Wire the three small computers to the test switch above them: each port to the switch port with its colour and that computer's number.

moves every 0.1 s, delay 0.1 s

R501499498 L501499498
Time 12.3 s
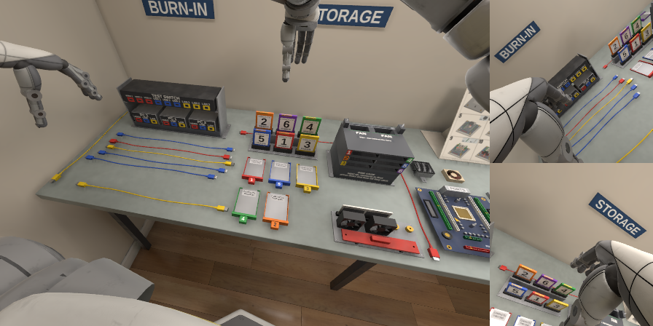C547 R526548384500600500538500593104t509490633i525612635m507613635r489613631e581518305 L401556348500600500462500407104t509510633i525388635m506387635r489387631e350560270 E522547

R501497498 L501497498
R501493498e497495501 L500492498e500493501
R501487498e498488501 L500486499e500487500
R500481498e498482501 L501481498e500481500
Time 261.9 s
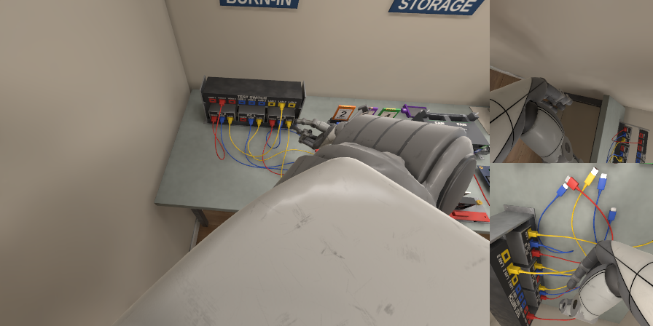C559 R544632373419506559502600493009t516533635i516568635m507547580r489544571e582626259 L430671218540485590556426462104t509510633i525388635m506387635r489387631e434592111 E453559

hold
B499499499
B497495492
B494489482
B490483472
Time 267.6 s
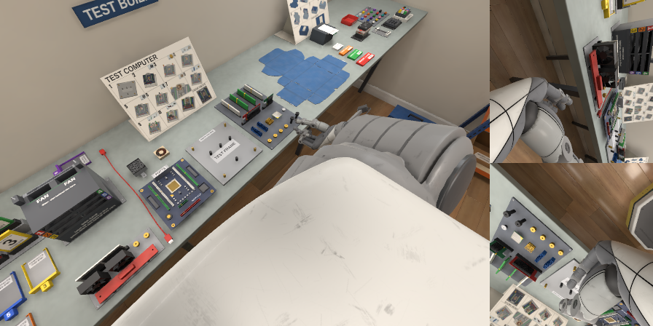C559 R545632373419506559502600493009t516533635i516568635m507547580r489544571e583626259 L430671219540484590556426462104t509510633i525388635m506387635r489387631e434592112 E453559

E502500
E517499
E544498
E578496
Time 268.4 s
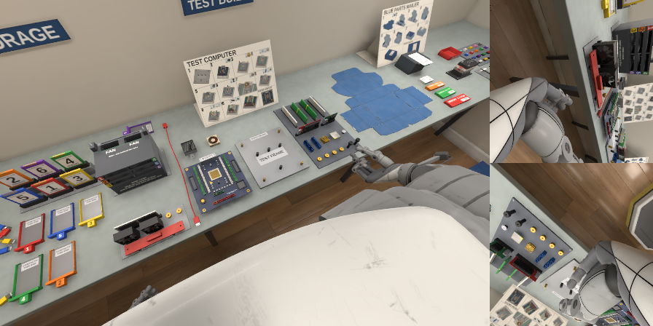C558 R598633340451506587499600493009t516533635i516568635m507547580r489544571e586626220 L430671247574485565535426442104t509510633i525388635m506387635r489387631e389593148 E478557

E635493
E614494
E583495
E548497
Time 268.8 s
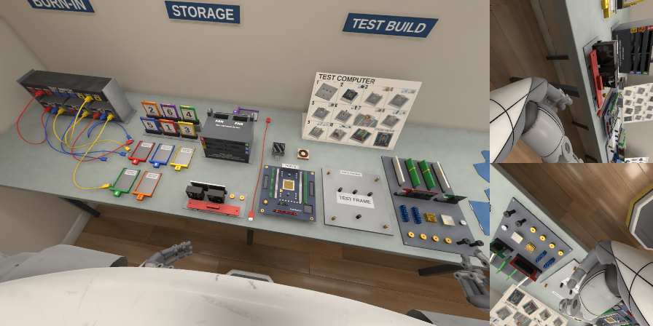C556 R641633263509506599495600495009t516533635i516568635m507547580r489544571e563626172 L450671282598485512496426433104t509510633i525388635m506387635r489387631e360593224 E512556

hold
hold
hold
hold
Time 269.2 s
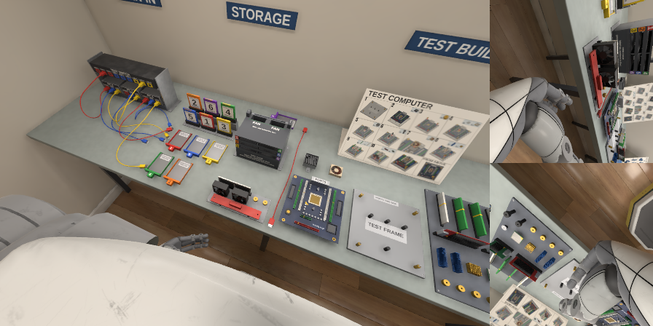C555 R644633239525506597494600495009t516533635i516568635m507547580r489544571e552627162 L459672289599485495485426434104t509510633i525388635m506387635r489387631e361594246 E522555

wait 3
Li498500500m499509500r500503500
Li496500500m499532493r499526500
Li493500500m499556471r499558482
Li494500500m501551453r500562454
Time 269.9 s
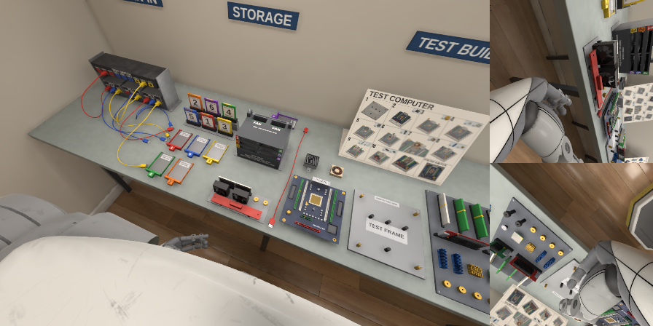C555 R644633238525506597494600495009t516533635i516568635m507547580r489544571e552627161 L459672289599485495485426434095t509510633i522387635m505411632r488404632e361594246 E522555

Li496500500m502530455r501538446
Lr502512464
Lm500502490
Lr501500493
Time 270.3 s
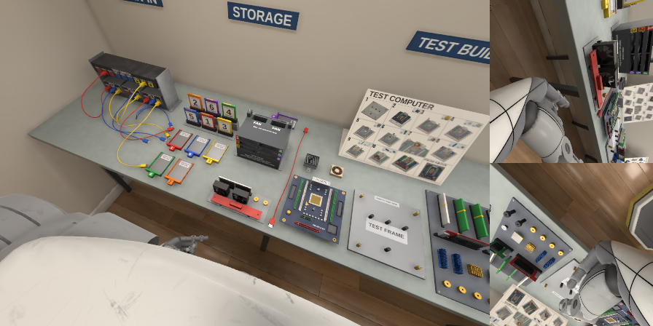C555 R644633238525506597494600495009t516533635i516568635m507547580r489544571e552627161 L459672289599485495485426434073t509510633i517389635m506453582r489457577e361594246 E522555

R501500505501499499500e502499499 L501497501501501500500t501496501i500502501
R501502525503496495500e510497495 L502489502506506501500t501493501i499505501
R500503543504493491500e516497495 L503480503511510501500t502490500i500508500
R495505550505491489500e511504507 L506477505513512501500t502490500i500510500
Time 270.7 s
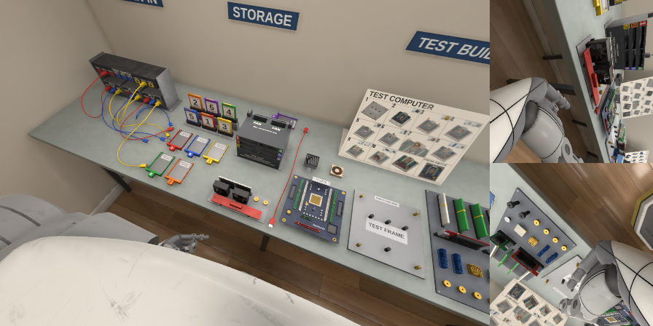C555 R644634246521502598499600498009t516533635i516568635m507547580r489544571e554626161 L460668289598486488482430431065t510504634i516394636m506453580r490456571e360592248 E522555

R487505550505490489500e504509516 L509478507514512501500t502490500i500510500
R478506546505490489500e500505508 L511480508514512501500t502490500i500510500
R470508540506490489500e497501501 L513481508514512501500t502490500i500510500
R463510531506489491500e494496493 L515482508513512501500t502489500i500510500
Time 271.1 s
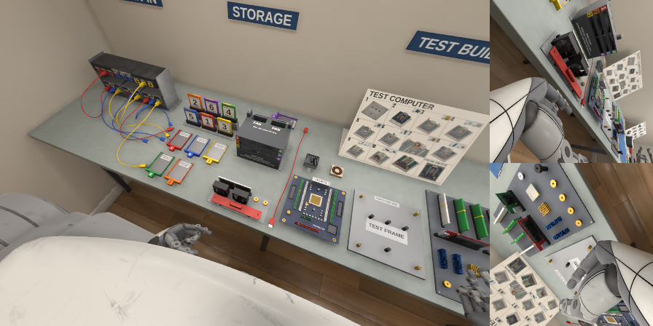C555 R636636266506492600516598507009t516533635i516568635m507547580r489544571e557628163 L463659291595493468470446422045t512491634i516407636m506453580r490456571e357588256 E522555

R458512523505489492500e489495492 L517483509513513501500t502490500i500510500
R456515515505489492500e489490484 L518485509514513501500t502490500i500510500
R453517508506490494500e491486478 L519488510514512502500t501492500i500511499
R453518500505490495500 L519489510513512502500t501493500
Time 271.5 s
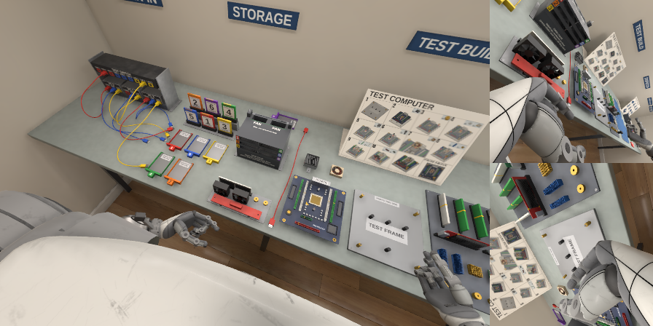C555 R617641276488484598526595519009t516533635i516568635m507547580r489544571e554626160 L471653294587503450455461419026t514479634i517420636m506453580r490456571e357587268 E522555

R453519494505490496500 L520489509513512501500t501493500i500505500
R454519488505491497500 L521491510514512501500t500498500i499504500
R456519484504491498500 L521493510514512501500t500497500
R458520480504491498500 L521494509513512502500t500501500i500501500
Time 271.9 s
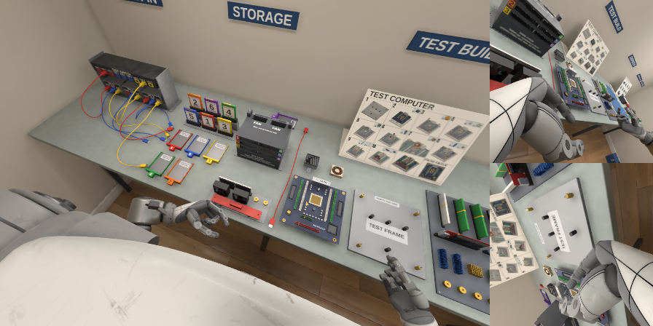C555 R596649273474478594528591530009t516533635i516568635m507547580r489544571e548619151 L479650298576516437441477423017t515473634i516427635m507453580r490456571e361587282 E522555

R459520476504492499500e495481480 L521495509513512502500t501485496i502515496m500500499r500500499
R461519473504492500500e490483484 L521495509513512502500t500499500i500501500m500500501r499500500
R462519470504492500500e486485488 L521496509514512502500t500497500i500503500m500500501
R463517468504492501500e483487490 L520498509514512501500t501484495i503515495m500500498r500500498
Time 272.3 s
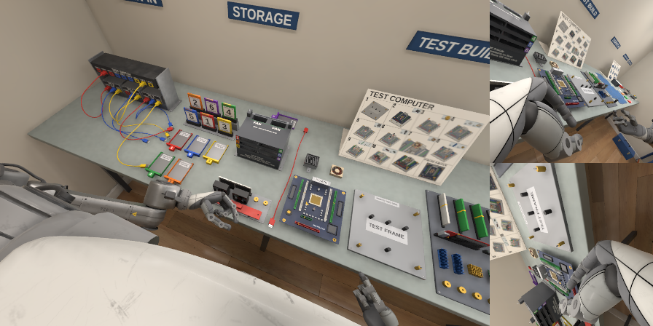C555 R577657262463472589526589538009t516533635i516568635m507547580r489544571e544611142 L488648302563532429428490431007t516467633i517433634m507453580r489456571e366588297 E522555

R467514469504493501500 L520499508513512501500t500502501i500497501m500499500r500500501
R482508481 L520499508513512502500m500500501r500500501
R495502493 L521500508514512502500
L521502508514512502500
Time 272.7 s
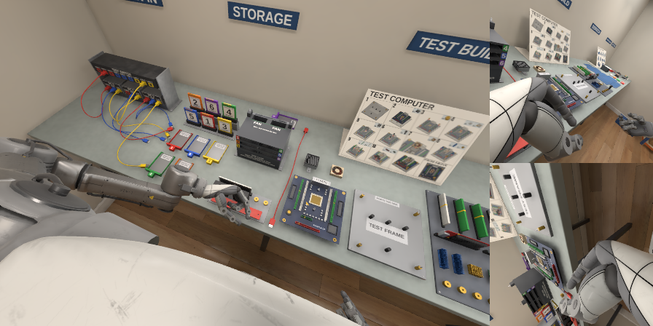C555 R566662252458468585522587543009t516533635i516568635m507547580r489544571e537607139 L496649305549548427416502445009t516467634i517431635m507453580r489456571e375586313 E522555

L520502507513512502500i499499500
L519503506513512502500
L518504506514512501500
L517505506514513501500
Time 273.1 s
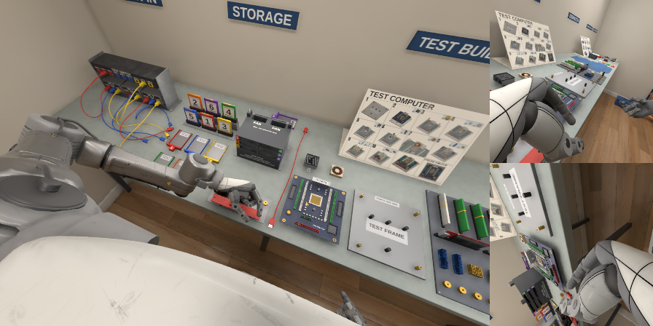C555 R566662252457469585522587544009t516533635i516568635m507547580r489544571e536606139 L504651308534564431408509463012t515470634i516430636m507453581r489456572e386584326 E522555

L516506505514512502500
L516507504514512502500
L515508503513512502500
L514509503513512502500
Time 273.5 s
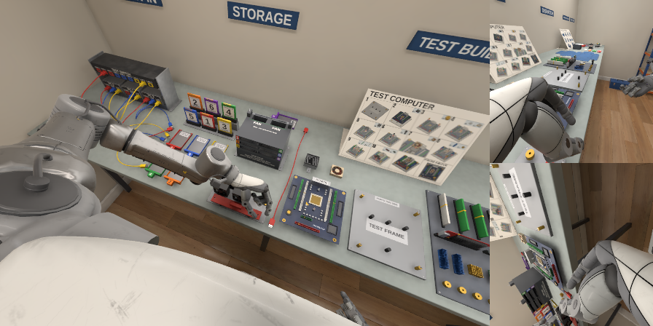C555 R566662252457469585522587544009t516533635i516568635m507547580r489544571e536607139 L511655311521578441402513483012t515470634i516430636m507453581r489456572e399580338 E522555

L513509502514512501500
L511510502514512501500
L510511501514512502500
L509512501514512502500
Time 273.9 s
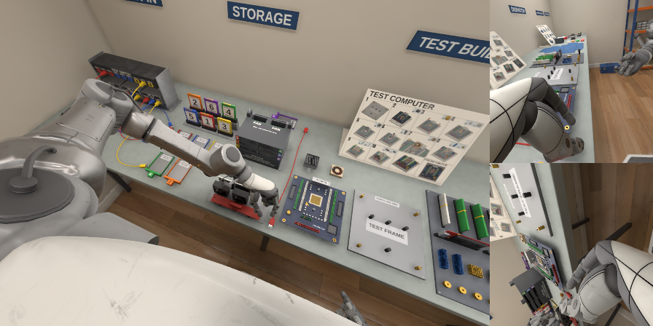C555 R566662252457469585522587544009t516533635i516568635m507547580r489544571e536606139 L515661313509589455401512504012t515470634i516430636m507453581r489456572e412576346 E522555

L508512500513512502500
L507512499513512502500
L506511498514513501500
L504512498514512501500
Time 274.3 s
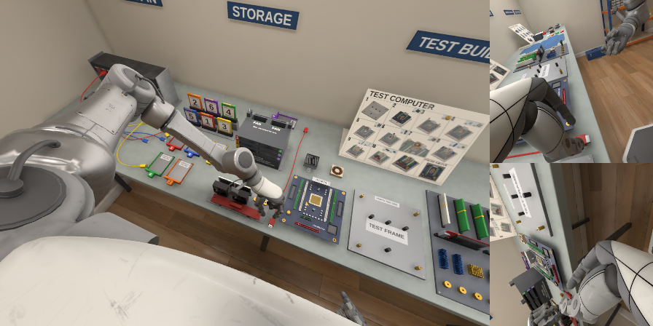C555 R566662252457468585522587544009t516533635i516568635m507547580r489544571e536606139 L518667314500596473403507524012t515470634i516430636m507453581r489456572e426571352 E522555

L503512499513511502500
L502511499509508502500
L501510499505504501500
L500509499502502500500
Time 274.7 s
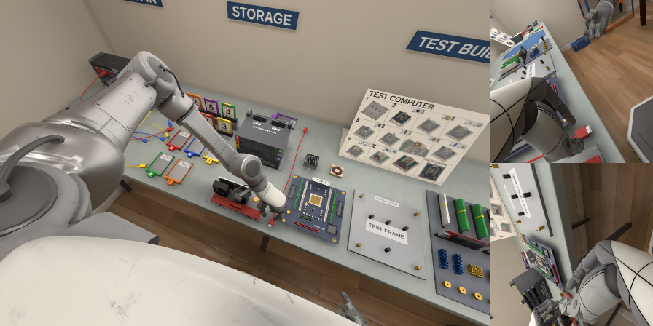C555 R566662252457468585522587544009t516533635i516568635m507547580r489544571e536606139 L519672315496599489408500538012t515470634i516430636m507453581r489456572e440565355 E522555

L499507499
L499504499
hold
hold
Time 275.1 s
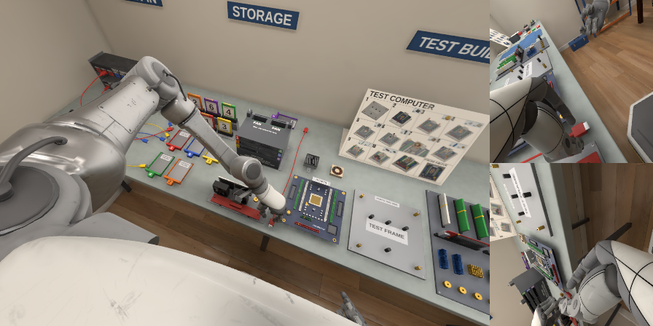C555 R566662252457468585522587544009t516533635i516568635m507547580r489544571e536606139 L520675315496599490408500539012t515470634i516430636m507453581r489456572e441568355 E522555

hold
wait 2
R499499498 L499499500
hold
hold
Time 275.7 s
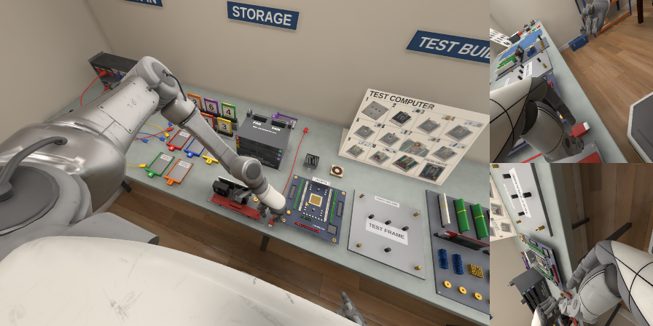C555 R566662252457468585522587544009t516533635i516568635m507547580r489544571e536606139 L519675315496599490408500539012t515470634i516430636m507453581r489456572e441568355 E522555

L500500498
L503503496
L506505494500501500500
L506506494
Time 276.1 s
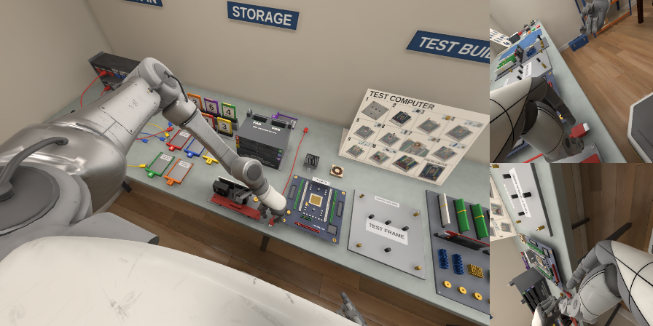C555 R566662252457468585522587544009t516533635i516568635m507547580r489544571e536606139 L520676314496599490408500540012t515470634i516430636m507453581r489456572e442568355 E522555

L504507496
R499500499 L501508497
L500508498
L500506499
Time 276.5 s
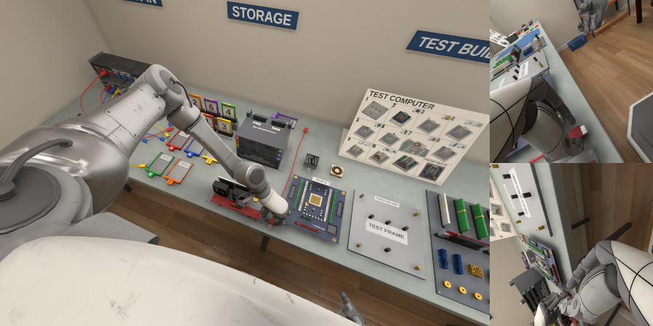C555 R566662252457468585522587544009t516533635i516568635m507547580r489544571e536606139 L522680313495599490408500540012t515470634i516430636m507453581r489456572e444572354 E522555

L500504499
hold
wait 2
Lt501496500i500503500
Lt501494500i500505500
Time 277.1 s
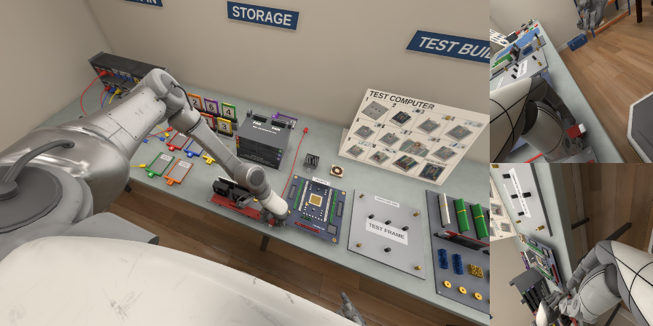C555 R566662252457468585522587544009t516533635i516568635m507547580r489544571e536606139 L522681313496599490408500540012t515470634i516430635m507453581r489456572e444574353 E522555

hold
Lt501495500i501506500
Lt500494498i501508498m500500499r500500499
Lt501486495i502515495m500500496r500500497
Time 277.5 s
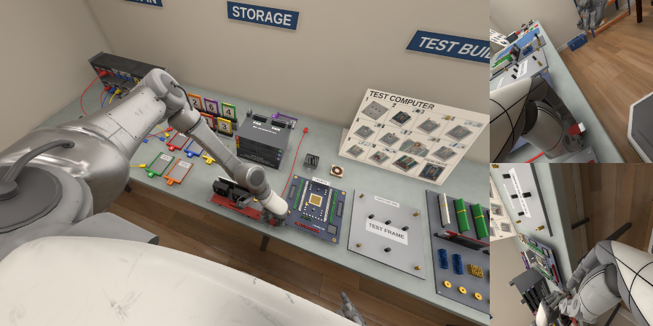C555 R566662252457468585522587544009t516533635i516568635m507547580r489544571e536606139 L522681313496599490408500540007t516466635i516432636m507453581r489456572e444574353 E522555

Lt502480493i504520492
Lt502480493m500500496r500500497
Lt502479493i503519493m500500497r500500497
Lt502479493m500500497r500500497
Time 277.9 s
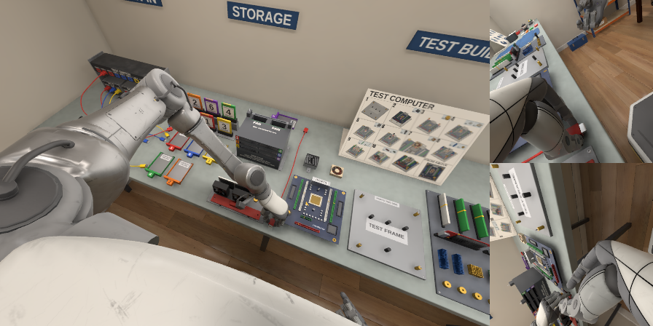C555 R566662252457468585522587544009t516533635i516568635m507547580r489544571e536606139 L522681313496599490408500540005t516465634i518435635m507453577r489456568e444574353 E522555

Lt502479493m500500497r500499497
Lt502479493m500500497r500499497
Lt502479493m500500497r500499497
L499499498t502479493m500500497r500499497
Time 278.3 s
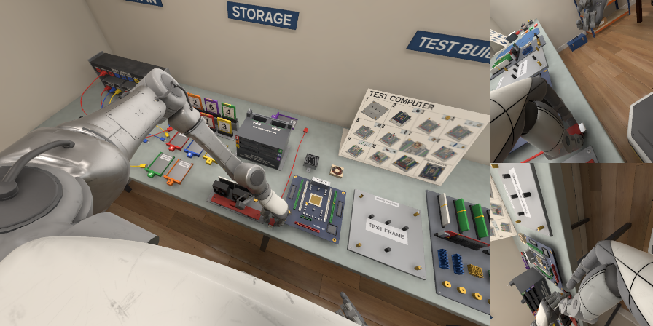C555 R566662252457468585522587544009t516533635i516568635m507547580r489544571e536606139 L522681313496599490408500540005t516465634i517435635m507453573r489455564e444574353 E522555

L498499496t502479493m500500497r500499497
L497500494t502479493m500499497r500499498
L497500492t502479493r500499499
L497499492t502479493
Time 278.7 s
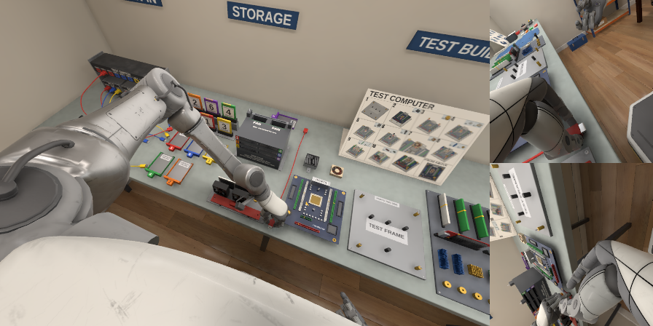C555 R566662252457468585522587544009t516533635i516568635m507547580r489544571e536606139 L521681311496599490408500540005t516465634i517435635m507452569r489454561e444574353 E522555

L498499494t502479493
Lt501489497i501510497
Lt500501500i500501500
L500500499i500499500
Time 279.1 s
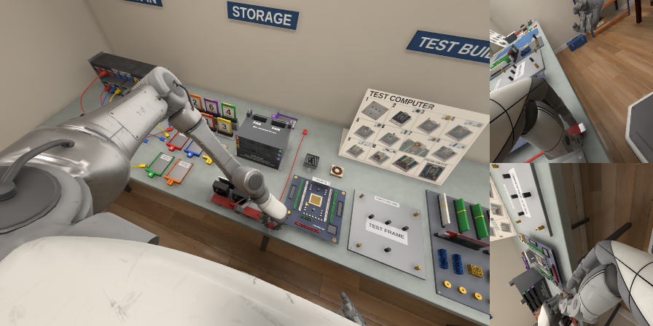C555 R566662252457468585522587544009t516533635i516568635m507547580r489544571e536606139 L521681309496599490408500540006t516465634i517434635m507452568r489454560e445573353 E522555

hold
Lt500500499i500499500
Li500499500
Lt499504500i499495500
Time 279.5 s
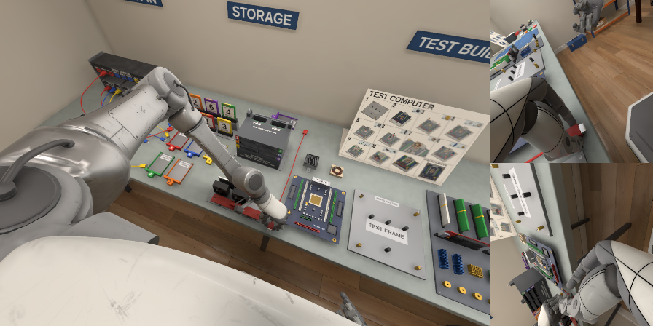C555 R566662252457468585522587544009t516533635i516568635m507547580r489544571e536606139 L521681309496599490408500540009t516468634i517433636m507452568r489454560e445573353 E522555

Li499494500
Li499494500
Lt500501500i500495500
Li500497500
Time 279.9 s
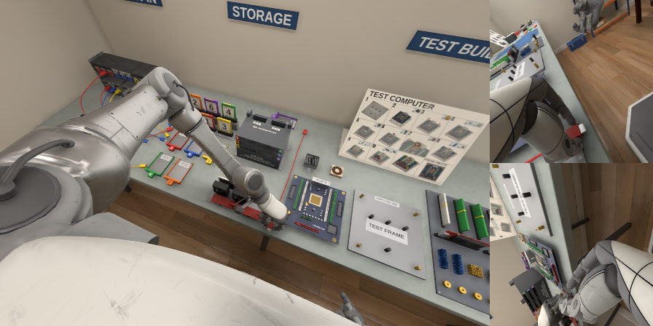C555 R566662252457468585522587544009t516533635i516568635m507547580r489544571e536606139 L521681309496599490408500540014t515471634i516429635m507452568r489454560e445573353 E522555

hold
Lt500498500m500501512r500503511
Lt501490498i501509498m500501510r500503509
Lt501483496i502516496m500500504r500501504
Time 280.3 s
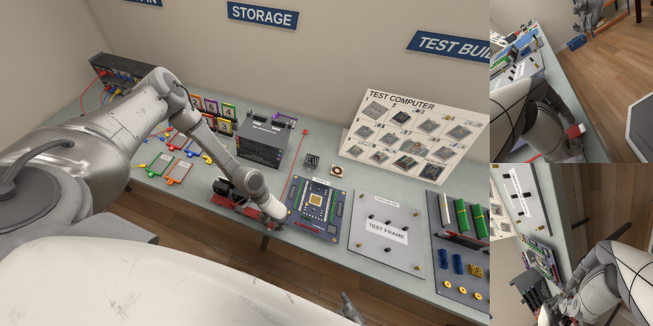C555 R566662252457468585522587544009t516533635i516568635m507547580r489544571e536606139 L521681309496599490408500540015t515471634i516427635m507452571r489455563e445573353 E522555

L500499501499500500500t501484496i502516496m500500497r500500497
L502498504496500502500t500490497i501509497
L502499506495500503500t499499500i500501500m500500497r500499497e490511496
L503500506495501502500t499500500i500499500m500500497r500499497e491512495
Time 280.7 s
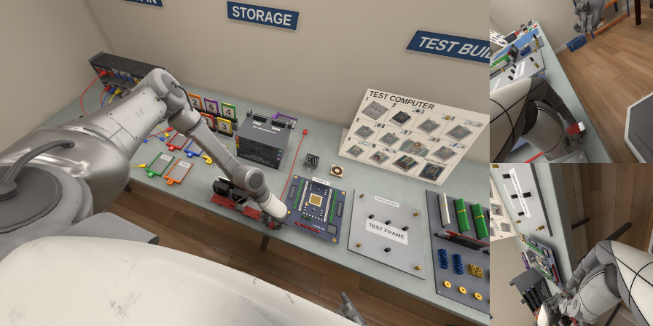C555 R566662252457468585522587544009t516533635i516568635m507547580r489544571e536606139 L521681310494599488408500540005t516464633i517433634m507453574r489456566e444574353 E522555

L501501505t499501500i500499500e495509496
L501500502499500500500t500499500i500502500m500500499
L500500499t500499500i500502500m500500501r500500501
Li500501500m500500502r500500502
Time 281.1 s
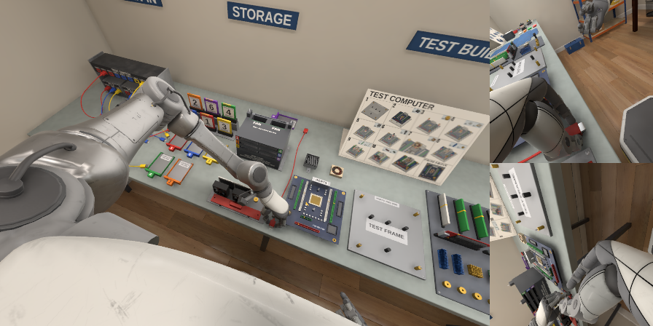C555 R566662252457468585522587544009t516533635i516568635m507547580r489544571e536606139 L522682312492598483409500541007t516465634i517431634m507453572r489455563e442578351 E522555

Lt500496499i500503499m500500503r500500503
Lt501486496i502514496
Lt503473489i505526490m500499500r500500499
Lt504465483i506533484m500500497r500499497
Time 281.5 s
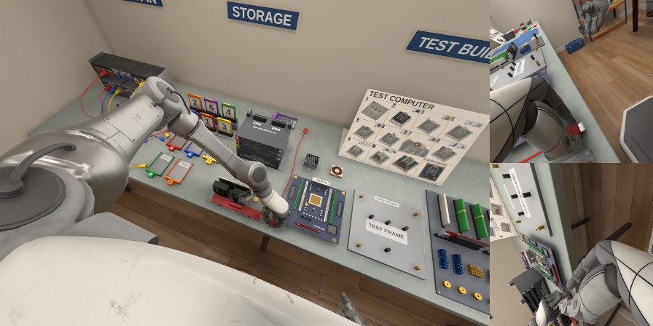C555 R566662252457468585522587544009t516533635i516568635m507547580r489544571e536606139 L522682312492598483409500541005t516464633i517433634m507453574r489455566e442578351 E522555

Lt504466484
Lt504467485i501532484m500500497r500499497
Lt504467484m500499497
L499500500t504467484r500499498
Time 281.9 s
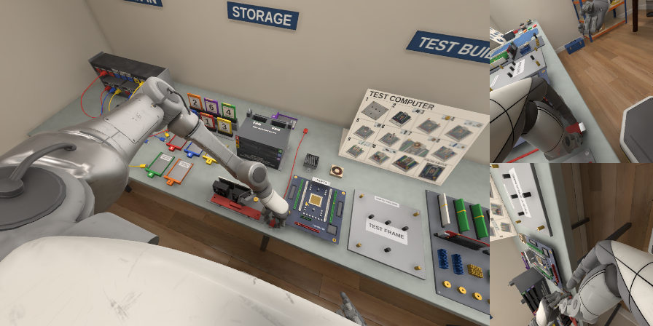C555 R566662252457468585522587544009t516533635i516568635m507547580r489544571e536606139 L522682312492598483409500541004t516463633i518434634m507453571r489454562e441578351 E522555

Lt504467484m500499498
Lt504467484
L499500497t504467484
L498499494t504467484
L497499492t504467484
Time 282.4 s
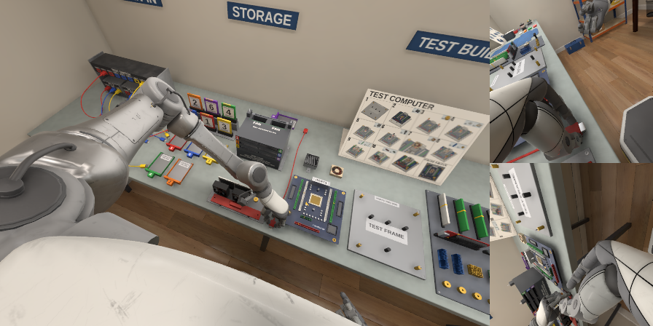C555 R566662252457468585522587544009t516533635i516568635m507547580r489544571e536606139 L522682312492598483409500541004t516463633i518433634m507451568r489453561e441578351 E522555

L497500493t503474489i504525489
L498500496t501491497i501509497
Lt500501500i498500500
Li496499500
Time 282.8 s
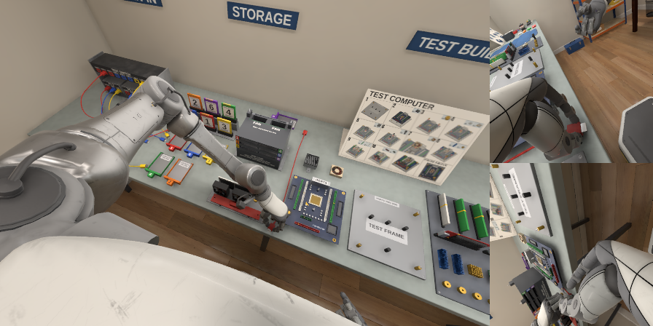C555 R566662252457468585522587544009t516533635i516568635m507547580r489544571e536606139 L521682309492598483409500541004t516463633i524433635m507451568r489453561e442578352 E522555

L500500499t500501500i499500500
Li499500500
Lt500502500i499498500
Lt500503500i499497500
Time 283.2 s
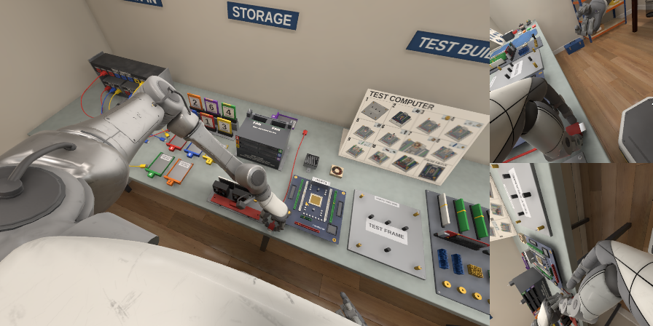C555 R566662252457468585522587544009t516533635i516568635m507547580r489544571e536606139 L521682309492598483409500541008t516465633i519431635m507451568r489453561e442578352 E522555

hold
Lt499503500i499497500
hold
hold
Li500498500
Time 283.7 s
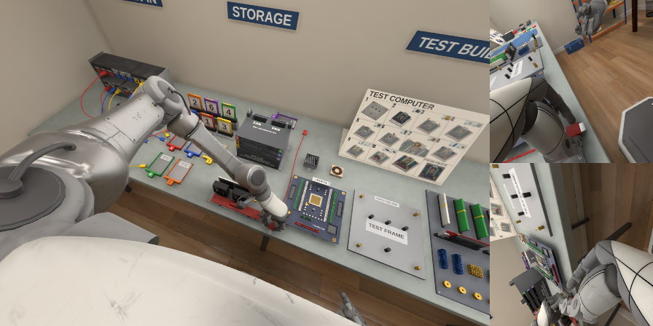C555 R566662252457468585522587544009t516533635i516568635m507547580r489544571e536606139 L521682309492598483409500541011t516468633i517428635m507451568r489453561e442578352 E522555

Lt499505501i499497500m499502512r500503511
Lt499500501i499501500r500503510
Lt501491498i501511498m500500507r500502506
L499498499500502500500t502479494i503522494m500499498r500499497
L500496499500503500500t499505501i499497501m500499502r500500501
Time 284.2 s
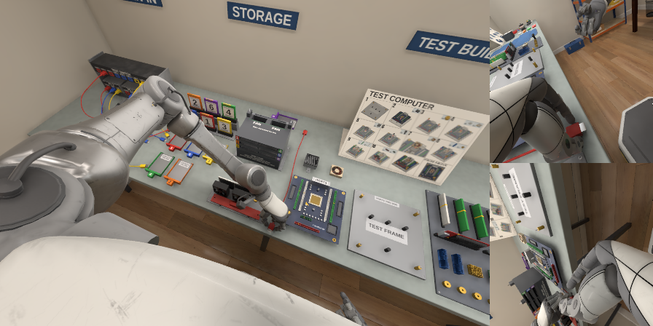C555 R566662252457468585522587544009t516533635i516568635m507547580r489544571e536606139 L521682309492598483409500541009t516467633i517430634m507454579r489456570e442578352 E522555

L502495501500504500500t498509502i498493502m500500502
Lt498511502i498493502
Lt499505501i499497501m500500501
Lt500501500i500500499
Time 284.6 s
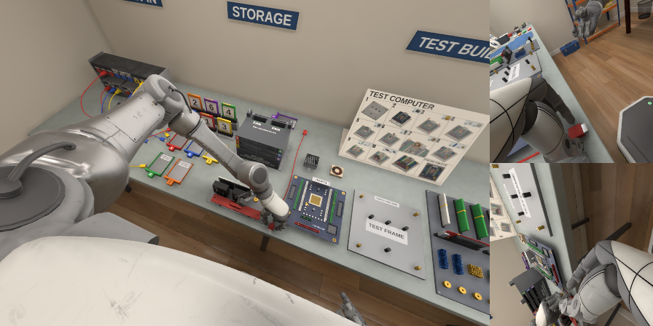C555 R566662252457468585522587544009t516533635i516568635m507547580r489544571e536606139 L521681310491598483411500545016t515472634i516426636m507453579r489456571e443577352 E522555

L501500501500501500500t500498499i500501499
L503500503500503500500
L503501503t500499500
L502502502
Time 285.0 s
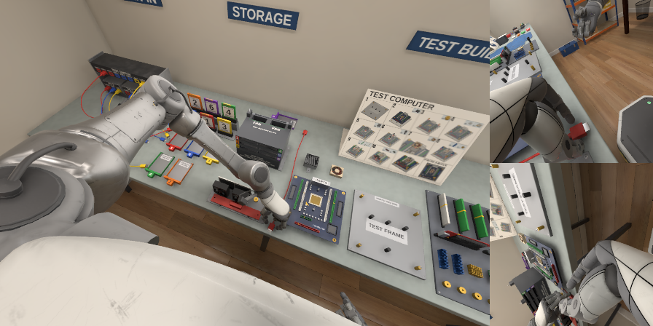C555 R566662252457468585522587544009t516533635i516568635m507547580r489544571e536606139 L522681310491598483412500547016t515472634i516427635m507453580r489456571e443578352 E522555

L500502500
L499501499
L499501499t500499500
Lt500496500i500503500
Lt501495500i500504500
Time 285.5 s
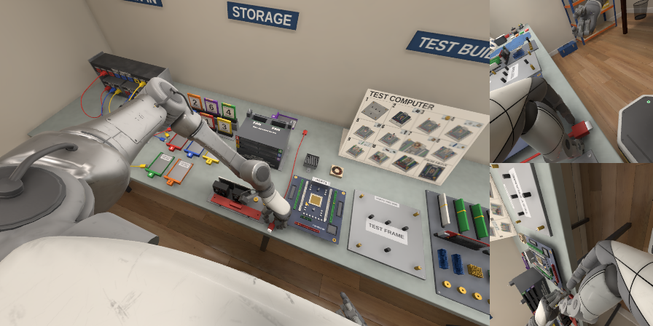C555 R566662252457468585522587544009t516533635i516568635m507547580r489544571e536606139 L523682311491598483412500548016t515472634i516427635m507453580r489456571e443578351 E522555

Lt501495500i500504500
Lt501494500i500504500
Lt501494499i500504500
Lt501493499i500504500
